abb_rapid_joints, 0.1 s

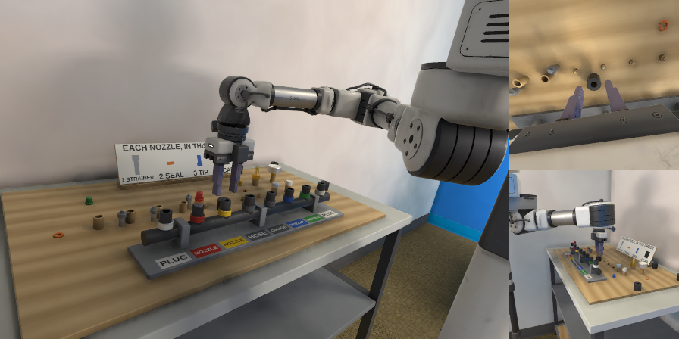R joints 44 95 -89 123 -86 88 -109, 626 121 65, 0 0 -100, 13 -99 0, 40. Torso joints 587. Base. Camera 76 496 312, 74 -61 -28, -60 -79 14
MoveAbsJ [44.3,94.6,-89.0,123.0,-85.5,88.3,-108.9], vmax, fine, tool0;
g_MoveTo 39.9;
Set_torso [587.0];
Set_base [0.0,0.0,0.0];

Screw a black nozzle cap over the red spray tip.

MoveAbsJ [44.2,94.5,-89.3,123.1,-85.8,88.2,-108.7], vmax, fine, tool0;
Set_base [-0.1,-0.1,0.0];
